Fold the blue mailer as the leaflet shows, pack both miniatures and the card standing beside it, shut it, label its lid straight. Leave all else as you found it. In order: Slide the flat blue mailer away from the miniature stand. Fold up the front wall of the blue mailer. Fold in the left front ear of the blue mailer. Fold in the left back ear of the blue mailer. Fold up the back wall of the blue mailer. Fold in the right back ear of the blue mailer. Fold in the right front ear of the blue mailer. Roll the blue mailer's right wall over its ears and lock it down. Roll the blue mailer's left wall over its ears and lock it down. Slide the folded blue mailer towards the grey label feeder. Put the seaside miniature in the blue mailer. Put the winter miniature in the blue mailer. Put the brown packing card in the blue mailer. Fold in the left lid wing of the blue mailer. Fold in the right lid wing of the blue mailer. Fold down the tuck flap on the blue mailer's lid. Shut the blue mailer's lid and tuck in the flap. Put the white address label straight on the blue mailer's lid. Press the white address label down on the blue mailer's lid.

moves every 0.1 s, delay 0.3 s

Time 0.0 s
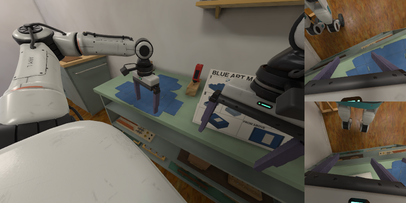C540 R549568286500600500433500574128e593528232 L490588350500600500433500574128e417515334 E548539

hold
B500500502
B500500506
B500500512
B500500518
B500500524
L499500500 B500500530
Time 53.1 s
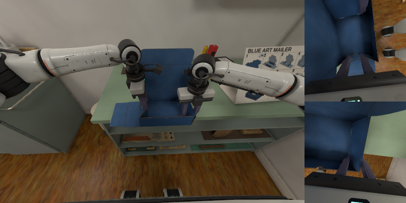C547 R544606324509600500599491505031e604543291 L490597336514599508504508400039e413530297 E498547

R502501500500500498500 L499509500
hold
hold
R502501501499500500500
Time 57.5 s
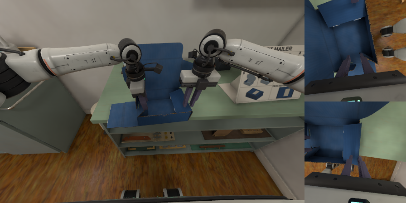C547 R540592331499600500600501505033e604537291 L490597336514599507504507400039e413530297 E498547

R499501501
hold
hold
hold
R500497499499497502536
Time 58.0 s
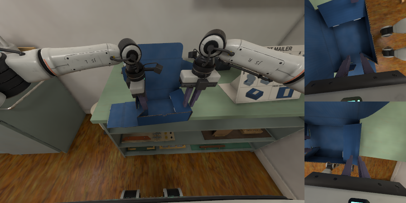C547 R540592331499600501600501505020e604537291 L490597336514599507504507400039e413530297 E498547

R500496498499494503500
R499506498500494502500
R497517498
R496522500500499498500
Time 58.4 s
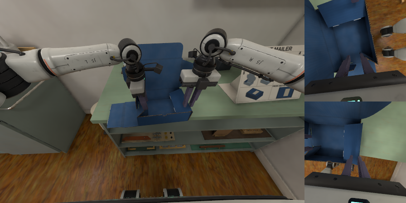C547 R540591330498600500600502508020e604537291 L490597336514599507504507400039e414530297 E498547

R496522501501499495500
R495522500501500492500
R497522500501500491485
R501515501500500494500
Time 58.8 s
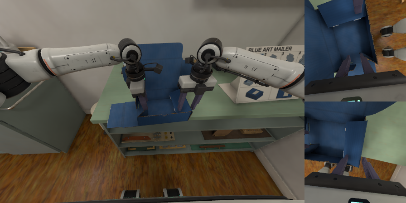C547 R539598330499600500599501512056e604540291 L490597336514599507504507400039e413530297 E498547

R507509501500500497470
R511506501
R512505501500501498490
R514505501500501496490
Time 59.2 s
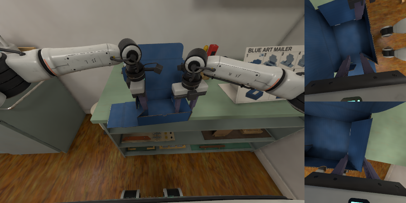C547 R538604330508600501599492513056e599542295 L490597336514599507504507400039e414530297 E498547

R512506501500501496490
R511506501499501496490
R510506501499501496490
R510506501500501496490
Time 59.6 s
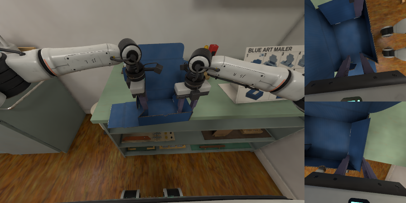C547 R540604330507600502599493513046e601542293 L490597336514599508504507400038e414530297 E498547

R507506501500500496490
R507506501499501499490
R506505501499501503500
R505505501499501504490 L499508499
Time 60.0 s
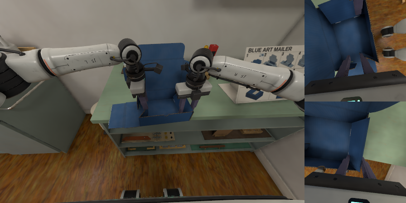C547 R541604330507600502599493513043e602542293 L490597336514599508504507400038e414530297 E498547

R505503501499501503490
R505503501500500501490
R505504501500500499490
R504504501500501498490
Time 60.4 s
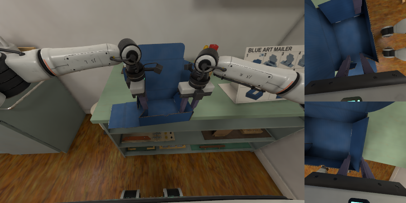C547 R541604330499600500599501513036e605543290 L490597336514599508504507400038e413530297 E498547

R504504501500501498490
R503504501500501499490
R503504501500501499490
hold
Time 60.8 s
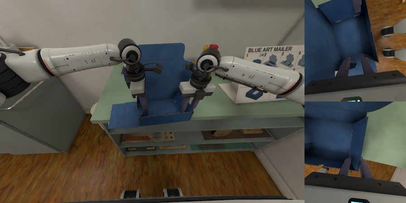C547 R541604330498600500599502513031e606543290 L490597336514599508504508400038e413530297 E498547

hold
R502503501500500500490
hold
R501503501500501499490
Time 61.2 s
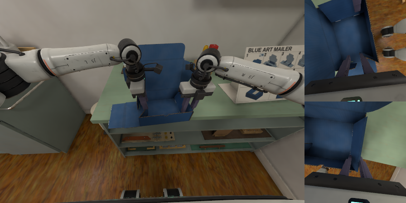C547 R542604330499600500599501513028e606543290 L490597336514599508504508400038e413530297 E498547

R501503501500501499490
R500503501500500500490
R500503500500500500490
R499503500500501500490
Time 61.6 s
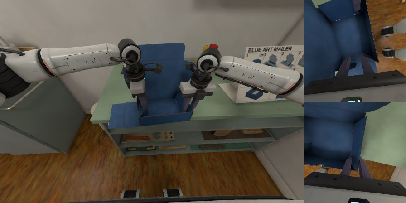C547 R542604330499600501599501513024e606543290 L490597336514599508504507400038e413530297 E498547

hold
hold
R498503500500500500490
hold
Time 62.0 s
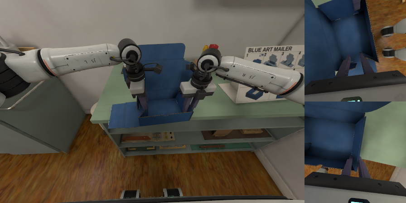C547 R542604330499600501599501513021e606543289 L490597336514599508504507400038e413530297 E498547

R497503500500500501491
R497503500500500501491
R496503500500500500492
R496503500500501501493
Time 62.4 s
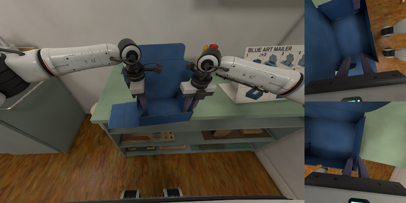C547 R543604330499600501599500513017e606543289 L490597336514599508504507400038e413530297 E498547

R496503500500501501494
R496503500500500501495
R496503500500500501495
hold
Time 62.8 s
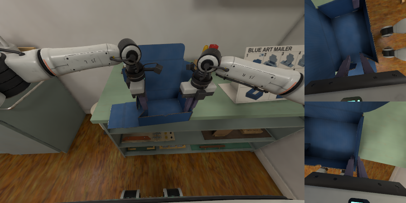C547 R543604330500600501599500512010e606543289 L490597336514599508504507400039e413530297 E498547

R496503500500500500500
R496504500500500495500
R497505500501499489500
R500507500502499484500
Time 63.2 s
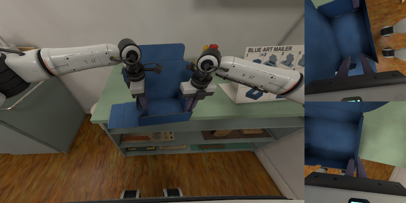C547 R543604330500600501599500513008e606543290 L490597336514599507504507400039e413530297 E498547

R500507501502500484495
R499507500501500490487
R498507500
hold
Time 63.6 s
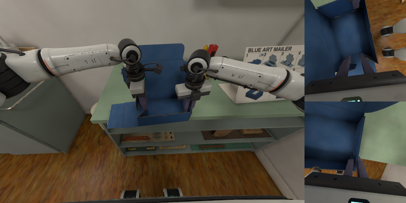C547 R543605330515599503598485513014e600542293 L490597336514599507504507400039e413530297 E498547

hold
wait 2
L499494502
L501483502500499498481
L513487503500498489500
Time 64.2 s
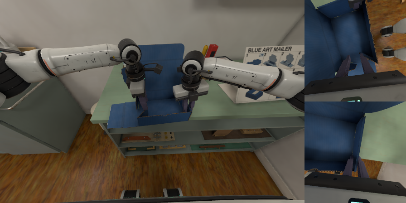C547 R543605330519598503597480513016e597541295 L490597336514599507504507400039e413530297 E498547

L525498504498497480461
L530505504497496476500
L531506506498496475500
L535511506500497475500
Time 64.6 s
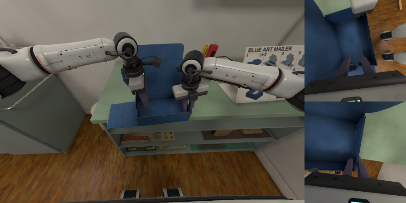C547 R543604330519598504597480513016e597541295 L494592336525597507507506400039e412530296 E498547

L538516506502499474500
L539519506503500474500
L539520507503499475500
L539518506502499480500
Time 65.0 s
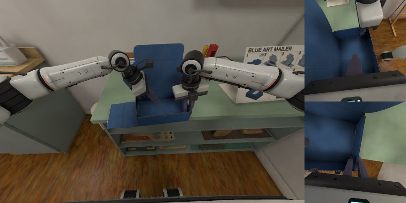C547 R543604330519598504597480513016e597541295 L509596338558581507512500401000e406543294 E498547

L537517505502500485500
L534514504502500488500
L529513504502500491500
L522510503501500495500
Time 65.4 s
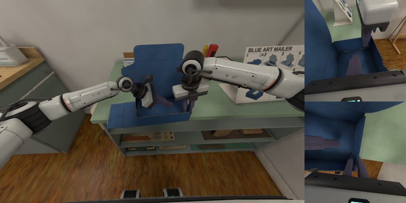C547 R543604330519598503597480513016e597541295 L526604341581557510513499401000e408562290 E498547

L515507503
L509507502
L505508501
L504508500
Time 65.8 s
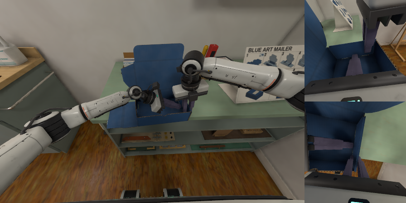C547 R543604330519598504597480513016e597541295 L537609343587548511513500401000e418572289 E498547

R500507499
L505508498
hold
hold
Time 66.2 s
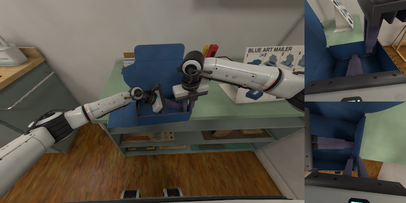C547 R543605331519598504597480513016e598541295 L538609344588547512513501401000e420573290 E498547

R500507499500500498514
R500507499500500498510
L504508498
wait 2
R501506500
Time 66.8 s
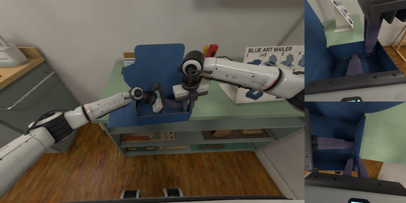C547 R543605331519598503597480512016e598541295 L538609344588547512513501401000e420573290 E498547

R499497501499500503500
R496485501498500510500
R495472502498500514494
R495464503499500513500
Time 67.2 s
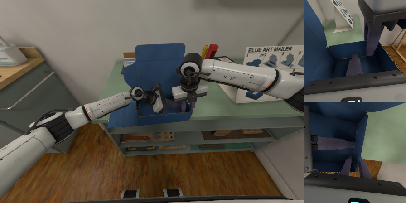C547 R543606330521598503597479512027e597541296 L539609343588546512513501401000e420573289 E498547

R491471509499500510500
R483488518
R484504518
R493513509
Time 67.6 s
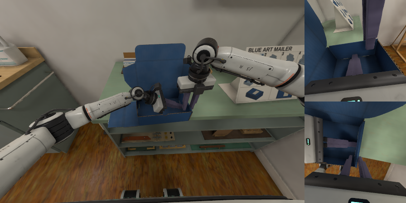C547 R541595330504600501599496512021e603539292 L539609343588546512513501401000e420573289 E498547

R500515503
R501514500
R501511500
R500506501
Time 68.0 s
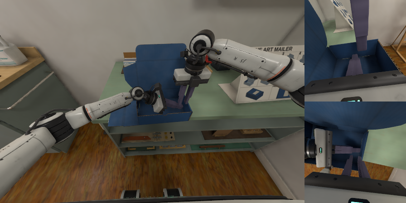C547 R536594336500600500599500513020e598539295 L539609343588546512513500401000e421573289 E498547

R500495501
R501481500
R501478501e501486500
R500489500
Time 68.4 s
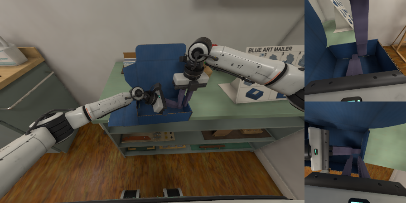C547 R536599336500600500599500513020e598541295 L539609343588546512513501401000e421573289 E498547

hold
hold
hold
hold
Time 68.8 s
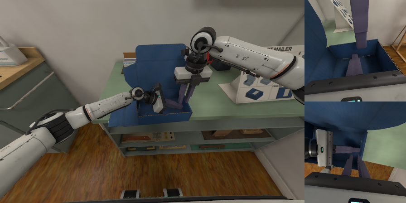C547 R536592336500600501599500513020e598537295 L539609343588546512513501401000e421573289 E498547

hold
R501501501
hold
R501501501
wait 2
R503501500500501500500
R505502500500502500500
R504506501
R502510501
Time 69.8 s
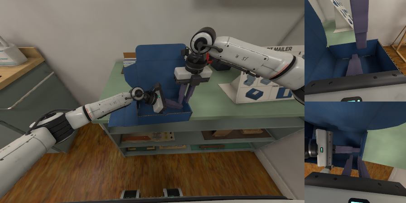C547 R536592336500600500599500513020e598537295 L539609343588546512513500401000e421573289 E498547

R501511501
R501513500
R501516500 L500508499
R501518500
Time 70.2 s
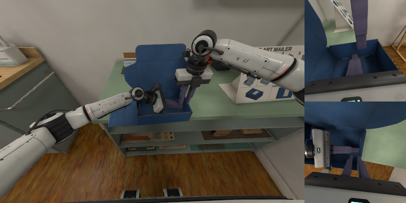C547 R537594336500600501599500511020e599538295 L539609343588546512513501401000e421573290 E498547

hold
hold
hold
hold
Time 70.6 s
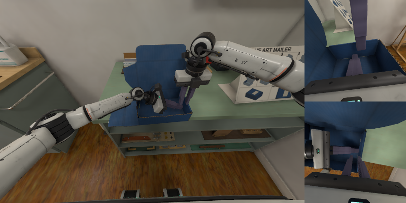C547 R537595337501600501599499511020e599538295 L539610343588546512513501401000e421574290 E498547

hold
hold
hold
hold
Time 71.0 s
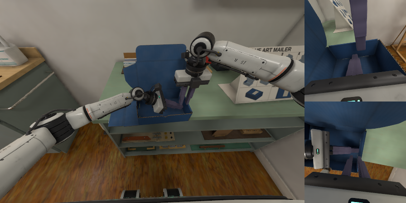C547 R537595337501600501599499511020e599538295 L539610343588546512513501401000e421574290 E498547

hold
hold
hold
hold
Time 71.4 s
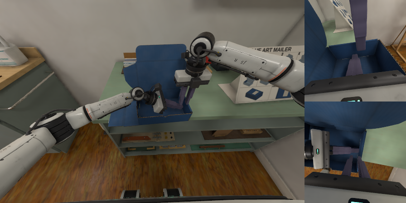C547 R537595337501600501599499511020e599538295 L539609343588546512513501401000e421574290 E498547

R501514500
R501505500
R501496500
R501489500
R501486500
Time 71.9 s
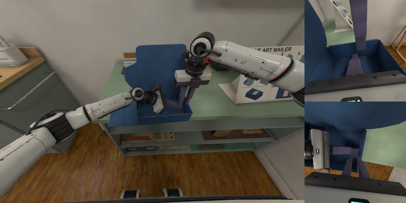C547 R537595337501600501599499511020e599538295 L539609343588546512513501401000e421574290 E498547

R500491501
hold
hold
hold
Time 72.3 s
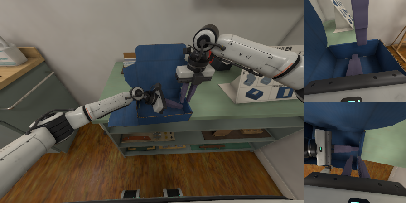C547 R537590336500600500599500511020e599536295 L539609343588546512513501401000e421573289 E498547

L498502498499502502500
L493496498499503502500
L477487498499502505500
L460480497499501510514
L452479495499500516507
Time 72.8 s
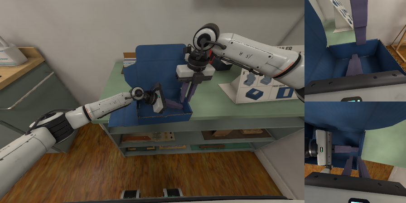C547 R537590336500600500599500511020e599536295 L539609343588547511512500401000e420573289 E498547

L452478494498500521517
L452478494497501526500e488445510
R500500499500498501504 L450478494496500529534
R497498499500488503500 L447482492497500528500
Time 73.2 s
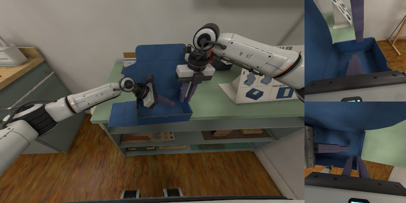C547 R537590336500600500599500511020e599536294 L524602341580559509511501401000e409562291 E498547

R494495498501476505509 L445487489497500526523
R492495498502471507500 L444490487497500524500
R492497498502471508514 L444493485496498522500
R490500499503471508500 L450498483494489514500
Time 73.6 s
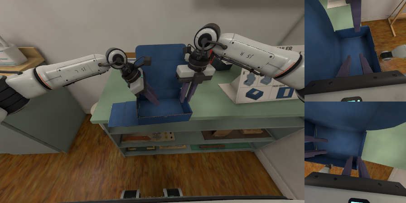C547 R537590336498600500598502519020e599536294 L502593338551586506511501401034e404540293 E498547

R488501500505471508506 L456503482493478506500
R485503501506471509500 L461506482493473501500
R485504502506471509506 L464506482493471499500e470499477
R484506502506472509500 L465506482492470499500
